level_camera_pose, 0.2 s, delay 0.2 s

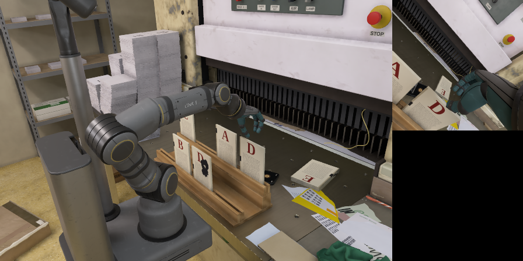R 148 433 899, 18 98 12, 81 -22 54, 24, tips 13 21 104, 18 58 105, 3 58 105. Base. Camera 1565, -3 42 91, 100 6 0
R537608475518598512581478554024t500500500i500500500m500500500 B500500500

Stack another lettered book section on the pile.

R537619475518598512581478554020t500504499i500498500m500499500
